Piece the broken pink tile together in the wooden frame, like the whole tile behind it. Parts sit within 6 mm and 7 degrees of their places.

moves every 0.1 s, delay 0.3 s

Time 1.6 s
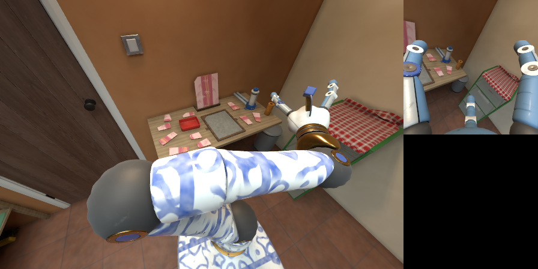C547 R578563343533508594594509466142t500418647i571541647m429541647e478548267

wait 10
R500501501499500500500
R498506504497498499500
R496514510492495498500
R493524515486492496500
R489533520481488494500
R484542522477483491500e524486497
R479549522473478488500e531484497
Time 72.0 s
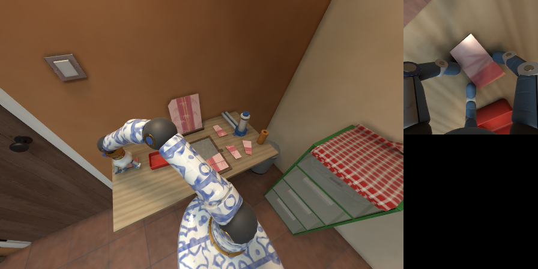C547 R398675349495599514563492577052t500474630i541524647m476515633e470574319

Rm502501500
R500501500
hold
hold
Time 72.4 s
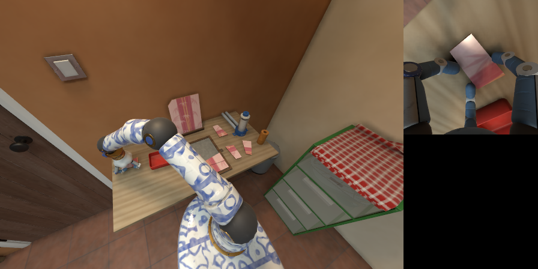C547 R398675349495599515563492577052t500473631i540523647m475514633e470573319

R500496500500500500500
R501490500500500501500
R504481501501500504500
R508474502503499508500
R516471503505499513500e533463493
R526472505507499516500e542457489
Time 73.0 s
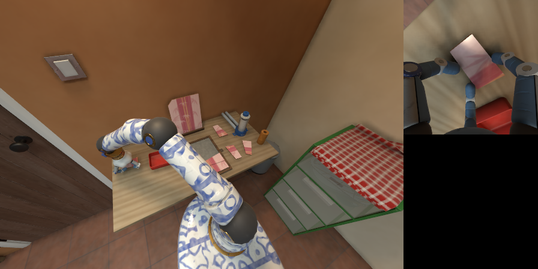C547 R399674348495599515563492577052t500473631i539523647m474514633e471572318

R539477507508500516500e544457483
R549485509508500514500
R557493510506500509500
R562498512505501504500
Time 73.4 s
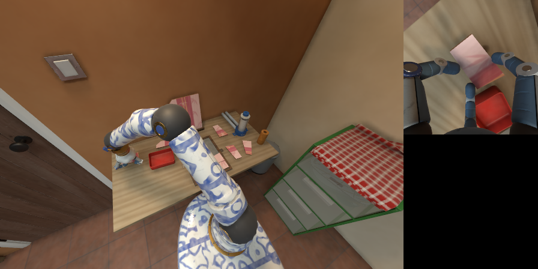C547 R404662350477595522563497578052t500473631i539523647m474514633e483558315

R563500513504502499500
R562500512503502495500
R561500513501502493500
R562500514500502491500
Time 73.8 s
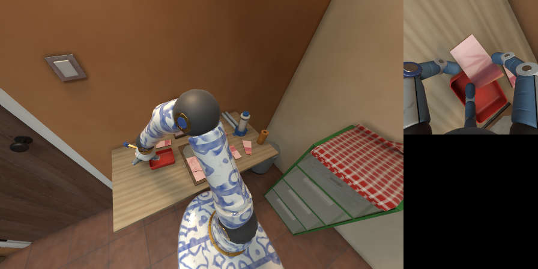C547 R423658354464588530563500578052t500473631i539524647m474514633e499544306

R562500514498502490500
R560500513497502490500e531497503
R557504513494502490500e529501509
R551509513491502490500e524505516
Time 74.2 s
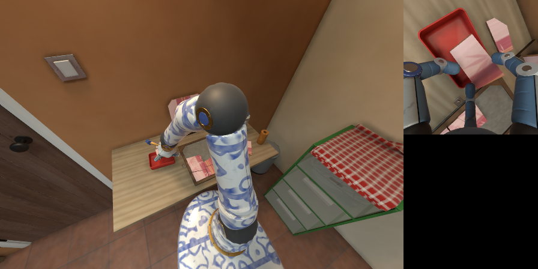C547 R453658360472590534565492576052t500473631i539524647m474514633e510540303

R541516511487501489500e518511528
R530521508484500490500
R519519505486500492500
R510513503491500495500
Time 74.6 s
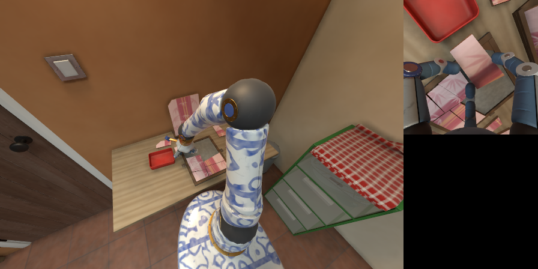C547 R477660366485595527566489575052t500473631i539524647m474514633e522540307

R504506501496500497500
hold
hold
hold
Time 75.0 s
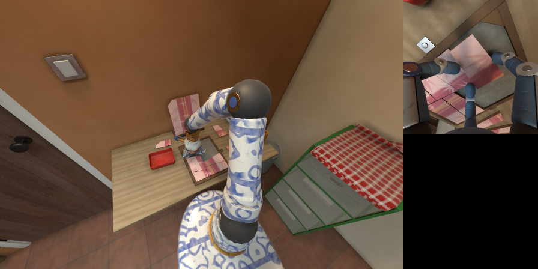C547 R487668367496600509565496576052t500473631i539524647m474514633e526546319

R499500499
R498503499500500499500
R499505500500499498500
R500506500
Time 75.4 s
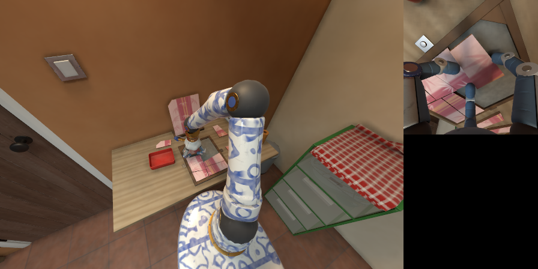C547 R487668368497600508565496576052t500473631i539524647m474514633e526547320

R500505500
R500505500
R500505500
R500505499
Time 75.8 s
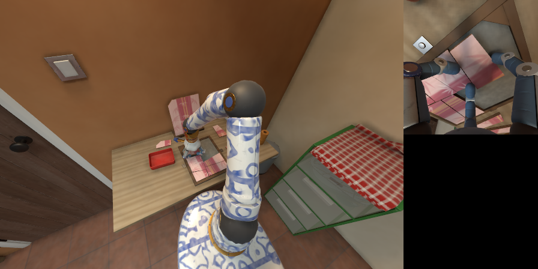C547 R487670367499600508564495577052t500473631i539524647m474514633e525547321

R500503497500501500500
R500501495
R500500496500501500500
R500500498
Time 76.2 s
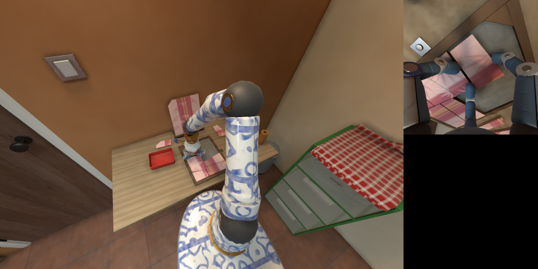C547 R487672367499600508564495577052t500473631i539524647m474514633e524548322

hold
hold
Ri515508499
hold
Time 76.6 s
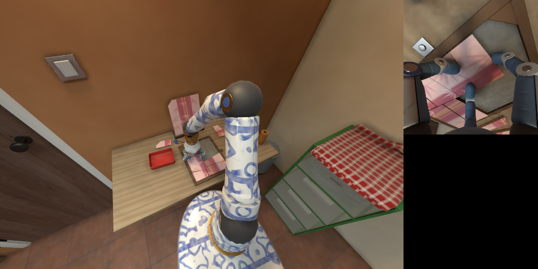C547 R487672366499600508565494576052t500473631i539524647m474514633e523548322

Ri515509499
Ri509505499
Ri501501500
Ri498498500
hold
